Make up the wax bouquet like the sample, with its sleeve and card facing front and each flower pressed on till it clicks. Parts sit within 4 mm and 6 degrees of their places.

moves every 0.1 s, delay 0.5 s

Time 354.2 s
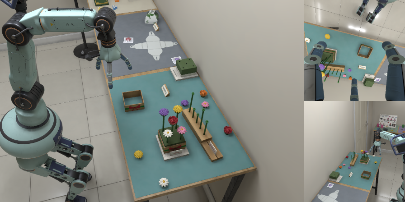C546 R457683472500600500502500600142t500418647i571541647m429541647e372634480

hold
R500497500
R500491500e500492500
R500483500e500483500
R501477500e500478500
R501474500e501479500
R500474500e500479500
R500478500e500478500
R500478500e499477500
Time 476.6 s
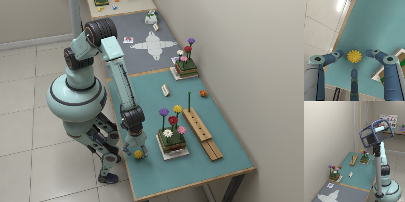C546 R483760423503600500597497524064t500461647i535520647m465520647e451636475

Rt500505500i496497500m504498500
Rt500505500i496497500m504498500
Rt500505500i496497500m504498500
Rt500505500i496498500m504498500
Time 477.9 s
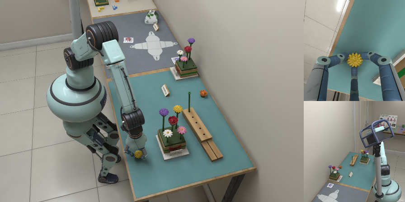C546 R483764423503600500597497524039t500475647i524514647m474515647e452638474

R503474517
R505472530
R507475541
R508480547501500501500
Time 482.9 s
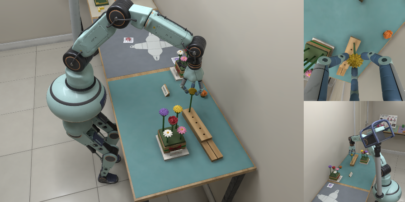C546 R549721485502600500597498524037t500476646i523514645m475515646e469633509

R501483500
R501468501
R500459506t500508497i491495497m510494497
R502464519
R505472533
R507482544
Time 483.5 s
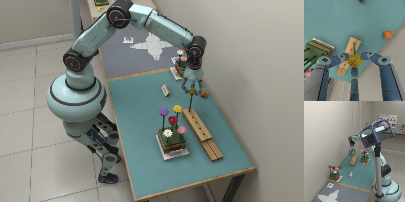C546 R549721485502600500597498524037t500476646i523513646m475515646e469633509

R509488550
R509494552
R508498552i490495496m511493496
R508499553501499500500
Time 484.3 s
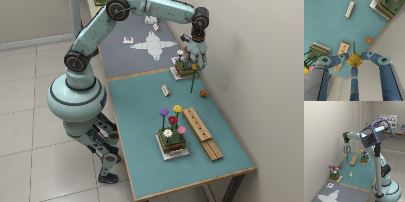C546 R553700506502600500597498524038t500476646i523513646m475515647e467629519

R508499553
R508499552
R508500551
R507500543
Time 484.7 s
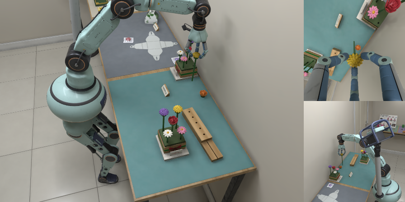C546 R557699532501600500597499525038t500476646i523514646m475515647e470632528

R505500531
R503500516
hold
hold
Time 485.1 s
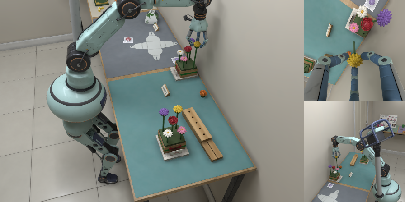C546 R561698555501600500597499525038t500476646i523514646m475515647e475638538

hold
hold
hold
hold
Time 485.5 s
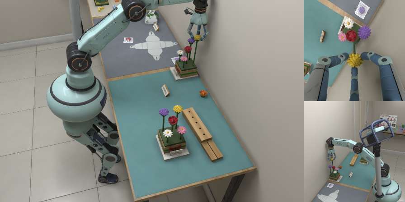C546 R563698569501600500597499525038t500476646i523514646m475515647e480645545

R499505501500500499500
R498511503499500498500t500507497i491495497
R498512503
R499510501
R500509500
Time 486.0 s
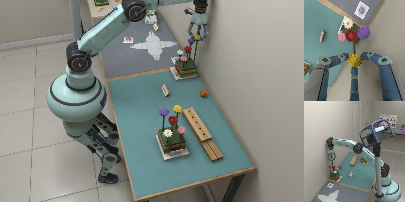C546 R563698569501600501597498525038t500476646i523514646m475515647e480645545

R501508500
R500505500
hold
hold
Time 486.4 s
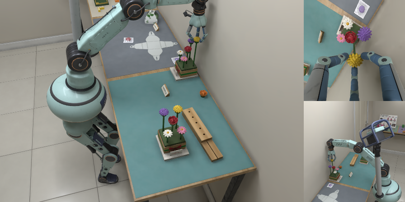C546 R562703570503600500597497525038t500476646i523514646m475515647e478643545

hold
R500508500
R499517501
R499518501500500501500
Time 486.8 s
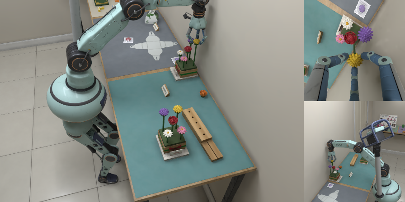C546 R563705570503600500597497525038t500476646i523514646m475515647e478643545

R500515500501500501500
R500513500
R499510500
hold
R500501500499500499500
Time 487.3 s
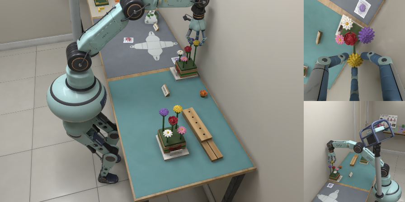C546 R562709570503600500597497525038t500476646i523514646m475515647e478643545

Rt500508497i490494496m512492495
Rt500509497i488493495m513491495
Rt500511496i487492494m514491494
hold
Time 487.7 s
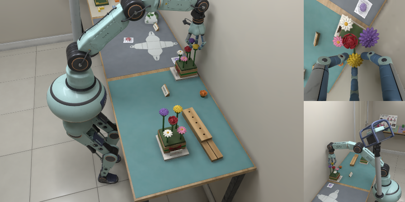C546 R562714570502600501597498525038t500476646i523514646m475515646e478643545

Rt500495500i504502500m498501500
Rm496502500
Rt500495499m495503500
R500501500t500496499i503503500
Rt500499500i501501500m499500500
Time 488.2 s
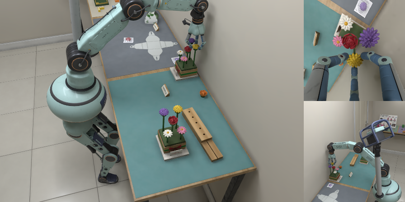C546 R562715570503600500597497525037t500476646i523513646m475515646e478643545

Rt500501501i499500501m501499500
Rt500502501m502499500
hold
hold
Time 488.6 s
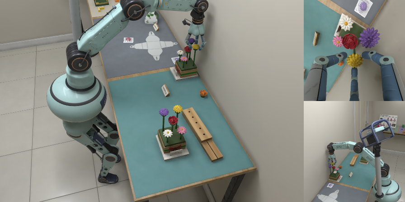C546 R562715570503600500597497525046t500471646i527515646m471517646e478643545

hold
hold
R500499500t500486500i510506500m491505500
R500497500t500478500i518510500m484509500
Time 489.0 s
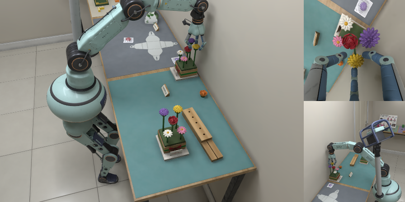C546 R562715570503600500597497525046t500471646i527515647m472516646e478643545

R500488500
R499477501
R493465504500500501500i504503500
R487456509
R481453513500500501500
R479457515500500502500
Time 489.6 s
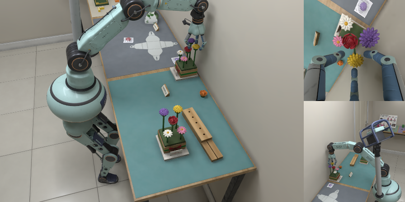C546 R562714570503600500597497525063t500460647i534519647m466520646e478643545

R481464514500500502500
R486476510
R492487505500500501500
R497496501
